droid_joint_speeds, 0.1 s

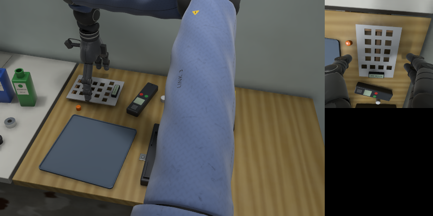R joints 107 -2 -113 75 -71 21 162, 828 180 62, 1 -1 -100, 100 9 1, 145, tips 0 -85 177, 15 83 178, -15 83 178. Torso joints 576. Base. Camera 40 -224 806, 69 13 -71, 25 -97 6

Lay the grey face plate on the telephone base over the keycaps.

[-0.07, 0.02, -0.01, 0.04, 0.03, -0.08, 0.03, 0.05, 0.000, 0.000, 0.000, 0.000, -0.013, 0.001, 0.000, -0.013, 0.001, -0.001, 0.000, 0.000, 0.00]
